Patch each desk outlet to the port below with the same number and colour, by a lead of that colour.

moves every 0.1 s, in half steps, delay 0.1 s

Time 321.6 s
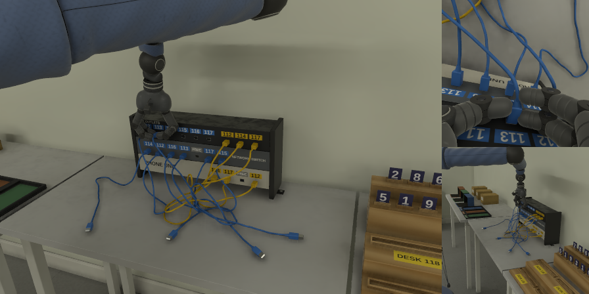C523 R441611533491598517402488515005t500485658i515513660m485513661e517499440

Rt500493501i500508500m500507499
Rt500493501i500507500m500507499
Rt500496501i500503501m500504501
Rt500499500
hold
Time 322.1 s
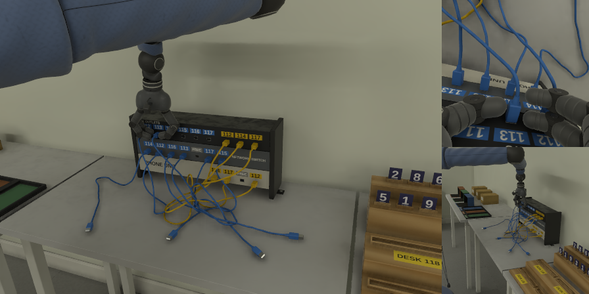C523 R441611533492598516402489515021t500477659i515521660m485521659e516498440

R496498495t500501500
R495500494m500500501
R494500492
R494498492
hold
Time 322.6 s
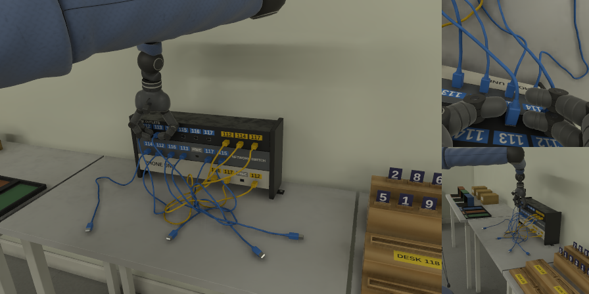C523 R441611532492598516402489515020t500478659i515521660m485520660e517498440

hold
Rt500504500i500495500m500496500
Rt500505500m500495500
Ri500494500m500495500
Rt500499500i500494500m500495500
Ri500494500m500495500
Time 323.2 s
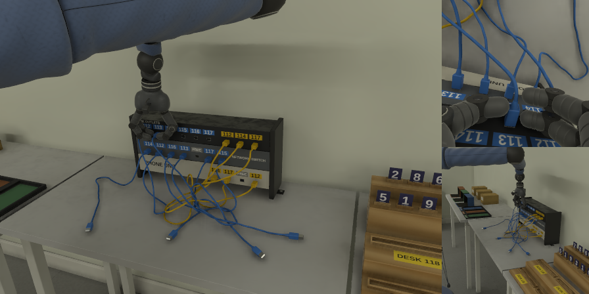C523 R440611532492598516402489515013t500481659i515516661m485516660e517498440

Ri500494500m500495500
R499498498i500494500m500500499
Ri500494499m500501499
Ri500494499
Rt500502500i500498499m500499500
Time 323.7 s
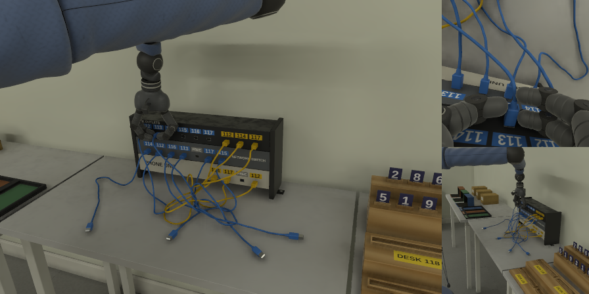C523 R440611532492598516402489515010t500479659i515509661m485514660e517498440

Rt500510496i500492495m500493497
Rt500517491i500486491m500487493
Rt500522486i500481488m500482490
Rt500522486
Ri500482489m500481490
hold
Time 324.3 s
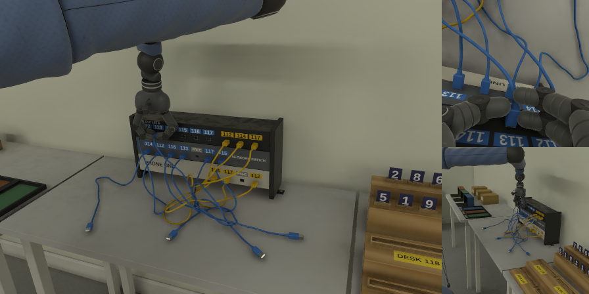C523 R441611532492598516402490515005t500483659i515506660m485513660e517498440

Rt500522485i500482488
Rm500480489
R498498501
R500498504
R502500508
R501500513
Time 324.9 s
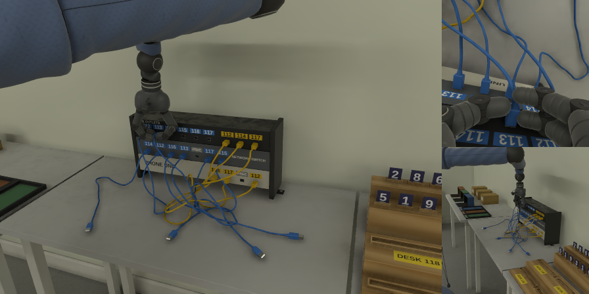C523 R441611532492599515402490516004t500483659i515506660m485513660e516498440

R502498514
R505498515
R506498517
R507498521
R506498523
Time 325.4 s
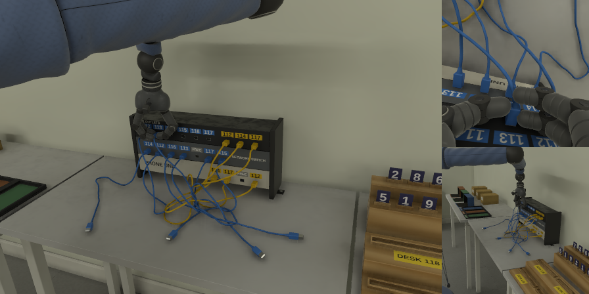C523 R441611532492599515402490515004t500483659i515506661m485513660e516499441

R507500525
hold
hold
R503498512
R500498500
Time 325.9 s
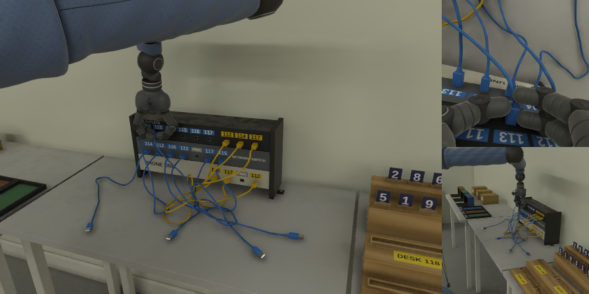C523 R441611533492598516402490515004t500483659i515506661m485513660e516499441

R498498496
R497498495
hold
R497498497
hold
hold
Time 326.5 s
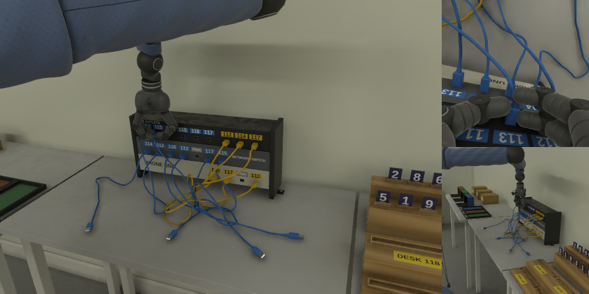C523 R441611533492598516402490516004t500483659i515506661m485513660e517499440

Rt500521487i500484489m500483490
R499498498t500511493i500496494m500492495
Rt500499499i500510498m500504499
Rt500494501i500514499m500508500
Rt500493500i500513499m500508500
R497494497m500507500
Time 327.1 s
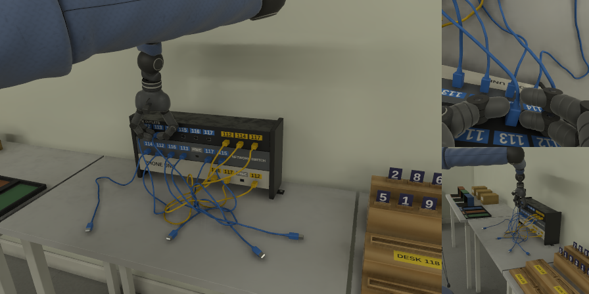C523 R441611533492598516402490515015t500480659i515517659m485518660e516499440

R491476484t500499499i500503500m500505500
R483456468t500498500i500502501m500504501e508476488
R469442446m500502501e511466482
R457444430500496500500t500498500m500501500e511472482
R455464435498480501500i500501500e508486488
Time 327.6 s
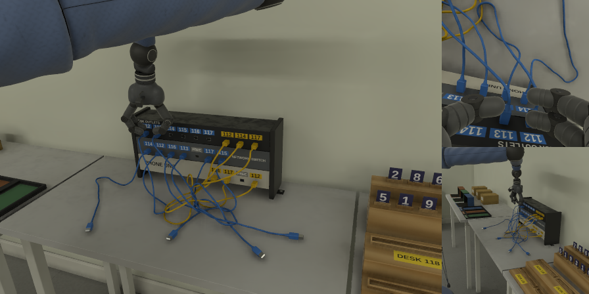C523 R438604526492598516402490515025t500476659i515523660m485524660e518494437

R458486451497460499500e501492497
R455502459497442499500e495496504
R448508458497426499500e488498512
R451514456497418499500e485502516
R456516456499416498500e485500516
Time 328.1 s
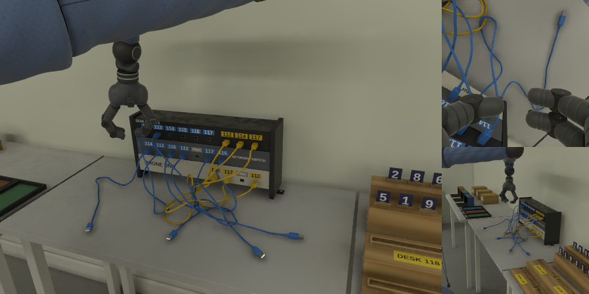C523 R426600512488599511404491475027t500475658i515524660m485524660e518490437

R463520458499414498500e482500519
R466524459499412498500e478500523
R469524461501412497500e474498525
R470526463501414497500e472494526
R471524465501414497500e472490526
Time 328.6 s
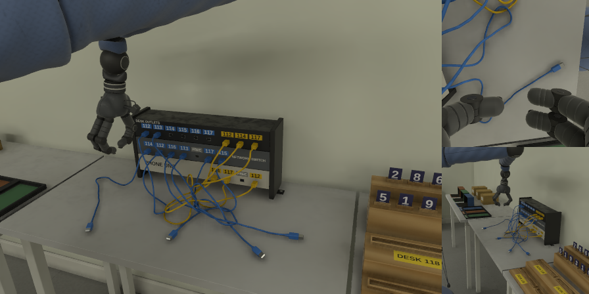C523 R417607501486599499450492414027t500475658i515524660m485524660e513489443

R473524464501414497500
R474524463502412499500
R474526463502412499500
R474528462502414499500e463492530
R474530462504412498500e460492532
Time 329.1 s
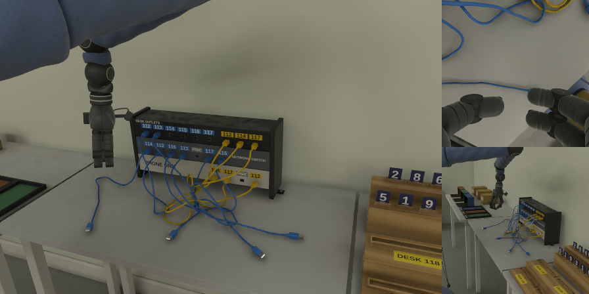C523 R410615491493599491535494406027t500475658i515524660m485524660e504487450

R474530462504412498500e461498531
R474534462503414501500e461500529
R473538460503414501500
R474540462503414501500
R475546461503416501500
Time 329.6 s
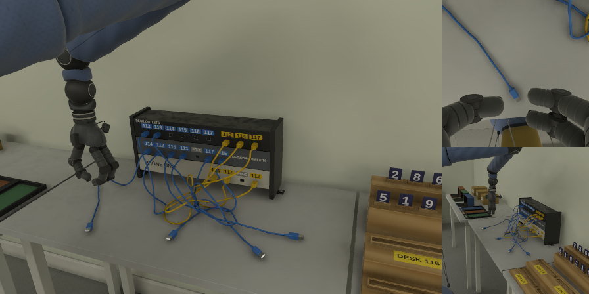C523 R404623482500600491588496452027t500475658i515524660m485524660e493485459

R478552466503424501500
R485552476501438502500e471526522
R490548487501454502500
R496548495500474500500
R498548496
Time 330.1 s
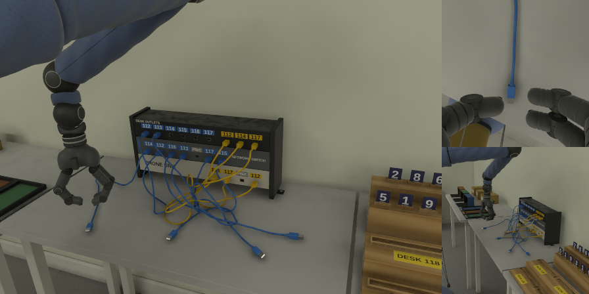C523 R400638475504600493599497516027t500475658i515524660m485524660e484491465

R499528498
hold
R497496499
hold
R497502499
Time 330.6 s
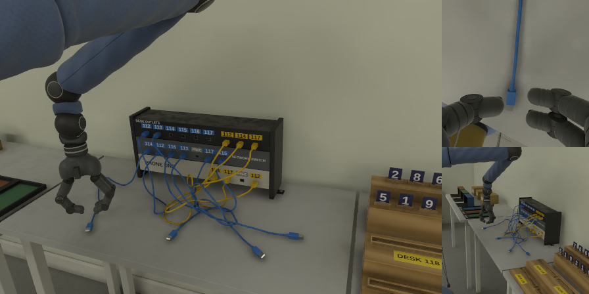C523 R400644475505600493599497517027t500475658i515524660m485524660e483496467

R497518497
R495534494503498501500
R495546494
R495548494
R497538497
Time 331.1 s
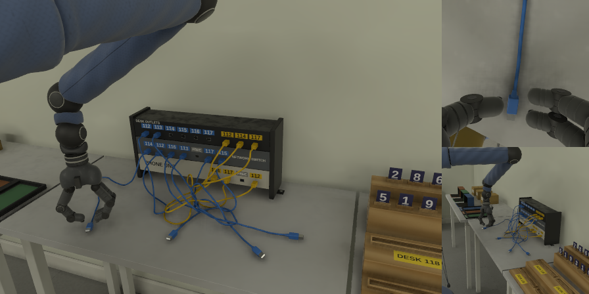C523 R399652474504600494598497518027t500475658i515524660m485524660e482501468

R497524497e496518502
R497510499
hold
hold
hold
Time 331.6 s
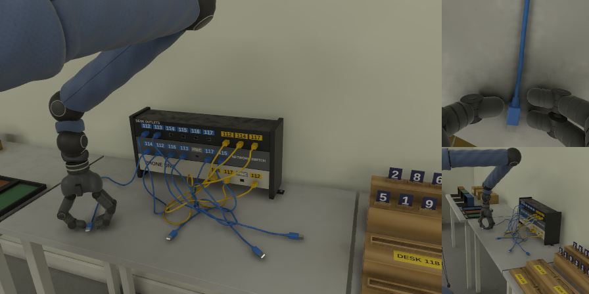C523 R399656474504600494598497518026t500475658i515523659m485524660e481505469

Rt500499502i500502502
R499504498t500503501i500498501m500496500
Rt500504501i500496501m500495500
hold
R497504499t500503501i500496501m500495500
Ri500497501m500495500
Rt500502501i500497501m500495500
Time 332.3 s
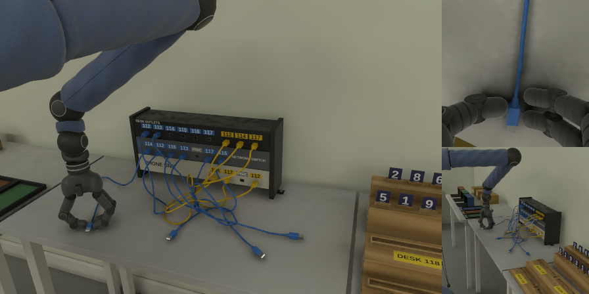C523 R399656474504600494598497518016t500480658i515519659m485518660e481505468

Rt500502501i500497501m500495500
Rt500503501i500497501m500495500
Rt500498501i500497501m500501500
Ri500496501m500501500
hold
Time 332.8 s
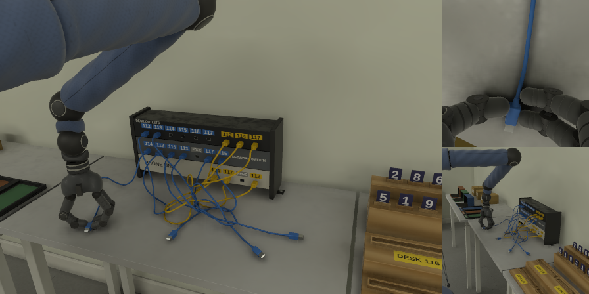C523 R399656474504600494598497518011t500481658i515514659m485515660e481505468

Ri500497501
R497504497i500497501
Ri500497501
Ri500497501
Ri500497501
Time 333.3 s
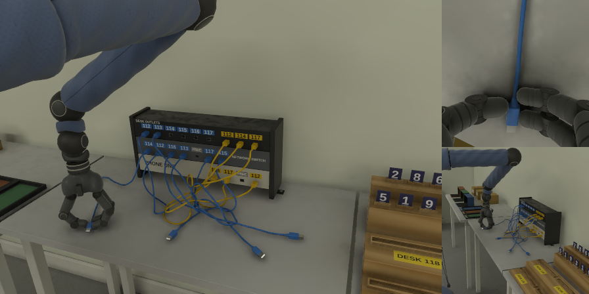C523 R399656474504600495598497517010t500480657i515511659m485515660e481505468

Ri500497501
Ri500497501
Rt500504500i500499500m500497499
Rt500512495i500493496m500490495
Rt500519490i500487492m500484491
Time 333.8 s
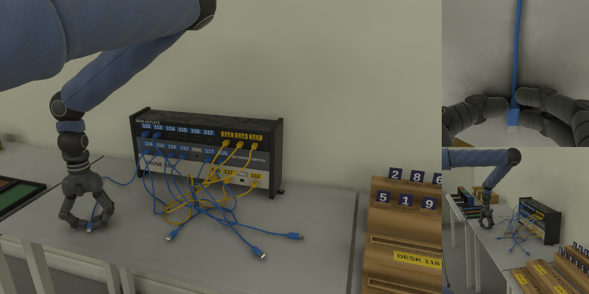C523 R399656474504600495598497517009t500481657i515509659m485515660e481505468

Rt500520488i500484491m500482490
hold
Rt500520489
hold
R498492496
R499482498
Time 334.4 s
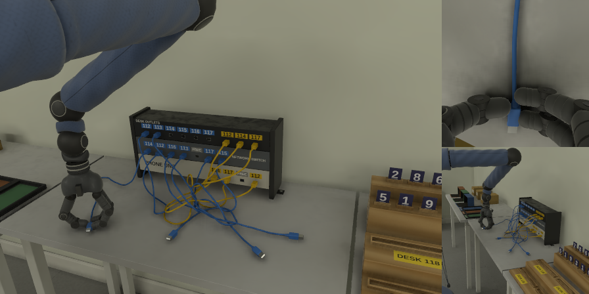C523 R399656474504600494598497518005t500483657i515508658m485514660e481506468

R501466502
R503452505t500518490i500486493m500483492
R507450510t500515492i500488494m500486493
R510458513
R508476507m500485492
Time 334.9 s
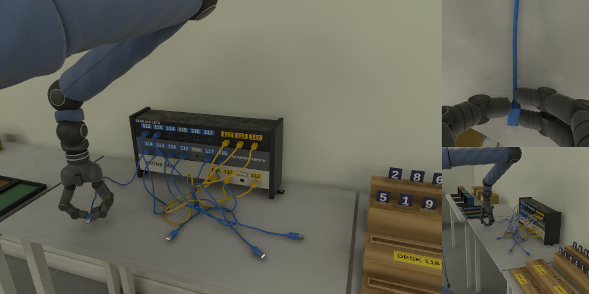C523 R400648475504600494598497518005t500483658i515508659m485514661e483499467

R502490504
R497498499
hold
hold
R490522487
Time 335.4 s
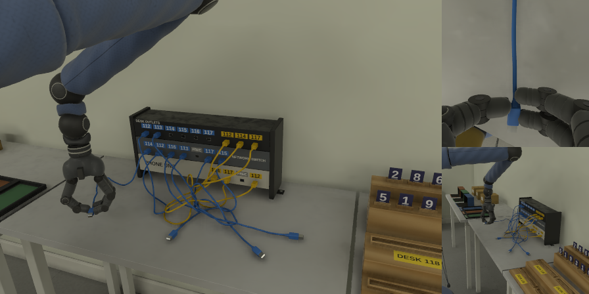C523 R401645477504600494598497518005t500483658i515508659m485514661e484497466

R482544480
R485552483t500516490i500487493e488542512
R492544493
R499526498502500499500t500517489i500486492m500484491
Rt500518489m500483491
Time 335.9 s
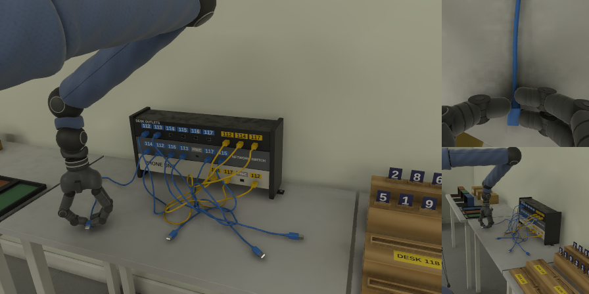C523 R399654474504600494598497518005t500483658i515508659m485514661e481504468

Rt500513492i500492494m500489493
Rt500502498i500504499m500499498
Rt500494501i500513501m500507500
Rt500493501i500513501m500508499
Rt500493501i500512501m500507500
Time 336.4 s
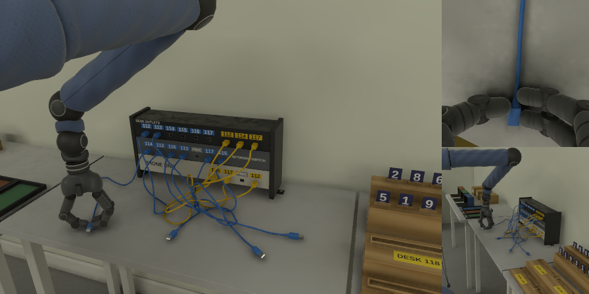C523 R399656474504600495598497518010t500482658i515513659m485516660e481505468

Ri500506501m500503500
Ri500502500
hold
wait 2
Rt500505500i500496500m500496500
Rt500506500i500495500m500495500
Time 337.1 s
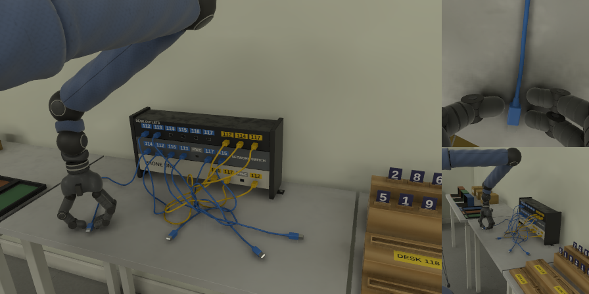C523 R399656474504600495598497518024t500476659i515523660m485522660e481505468

Rm500495500
Rt500504500i500495500m500495500
Ri500495500m500495500
Rt500503500i500495500m500495500
Rt500498500i500495500m500501500
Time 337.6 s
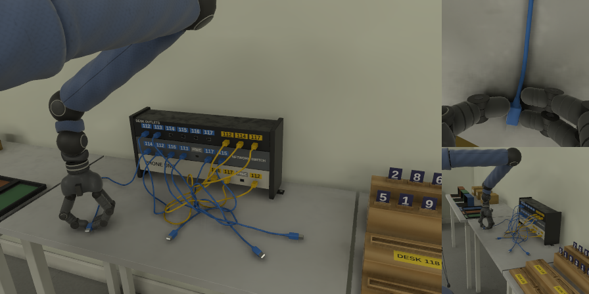C523 R399656474504600495598497518011t500482659i515515660m485515660e481505468

Ri500495500
Ri500495500
Ri500495500
Ri500495500
Ri500495500
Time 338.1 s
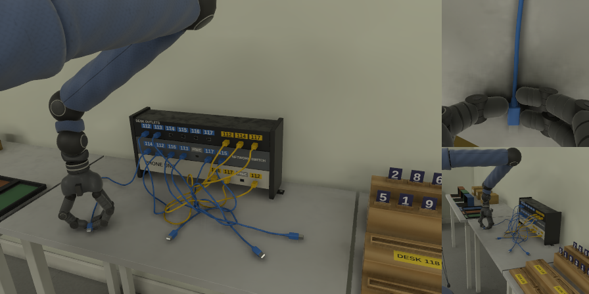C523 R399656474504600495598497518011t500480659i515509660m485517660e481505468

Ri500495500m500499500
Rt500502500i500499500
Rt500510495i500494496m500492496
Rt500518490i500488492m500486492
Rt500520488i500485490m500484491
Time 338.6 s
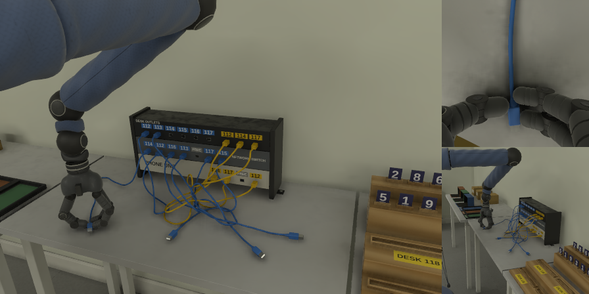C523 R399656474504600495598497518007t500482658i515506660m485516660e481505468

Rt500516492i500488493m500487494
R497496499
R497488499
R497476499t500516491i500487493
R501464502
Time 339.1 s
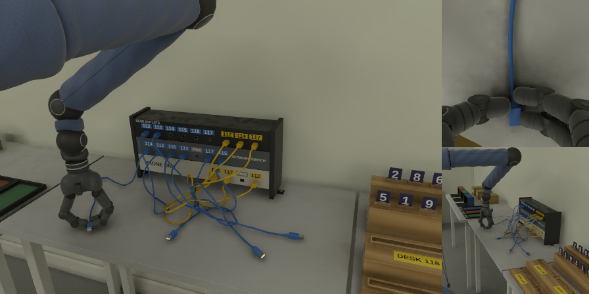C523 R399654474504600495598497518006t500483658i515506660m485516660e481505468

R505454506
R509452511
R510458513
R506474508
hold
